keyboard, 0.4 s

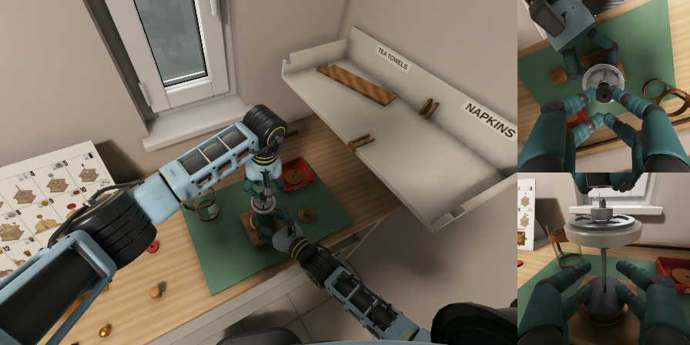R 15 657 332, -61 23 76, 78 0 63, 31, tips 19 -23 131, 19 24 131, -19 24 131, -19 -24 131. L 10 549 355, -1 100 1, -100 -1 -9, 15, tips 19 16 131, 19 -15 131, -19 -6 128, -19 6 128. Base. Camera 760, 0 80 60, 100 0 0

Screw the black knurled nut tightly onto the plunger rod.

L> f9 x15
